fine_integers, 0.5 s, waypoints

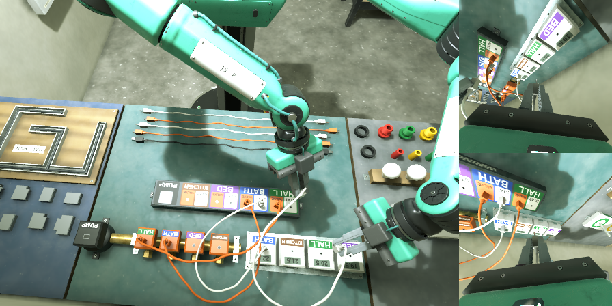R 656 196 164, 50 28 -82, -50 87 0, 12. L 774 280 162, 24 -53 -81, 91 41 0, 12. Base. Camera 858 50 747, -44 -3 -90, -7 100 0
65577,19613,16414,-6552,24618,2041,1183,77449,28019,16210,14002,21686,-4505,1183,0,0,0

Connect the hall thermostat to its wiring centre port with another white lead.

65598,19588,8561,-6526,24638,1995,0,77516,27949,9368,14022,21695,-4481,0,4,-8,1
